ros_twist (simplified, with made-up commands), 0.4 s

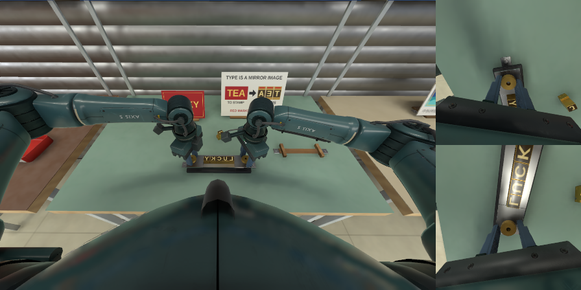R 402 -103 46, 1 2 -100, 92 38 1, 37. L 403 93 50, -1 -1 -100, 92 -39 0, 29. Base. Head 0 51. Camera 105 0 486, 63 0 -77, 0 -100 0

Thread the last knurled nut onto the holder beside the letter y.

right_twist: {linear: {x: -0.001, y: 0.000, z: -0.001}, angular: {x: -0.01, y: -0.03, z: 1.99}}
right_gripper: {position: 0.037}
left_twist: {linear: {x: 0.000, y: -0.001, z: -0.001}, angular: {x: 0.00, y: -0.02, z: -2.01}}
left_gripper: {position: 0.000}
cmd_vel: {linear: {x: 0.000, y: 0.000}, angular: {z: 0.000}}
head: {pan: 0.00, tilt: 0.00}
